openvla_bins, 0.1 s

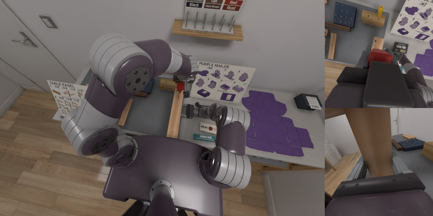R 102 11 906, -98 -15 9, 18 -87 46, 70. L 103 -147 660, 6 -2 100, 99 11 -5, 46. Base. Head 10 62. Camera 927, 0 -47 -88

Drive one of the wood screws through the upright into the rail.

128 128 128 128 128 128 162 128 128 128 128 128 128 98 128 128 128 128 128
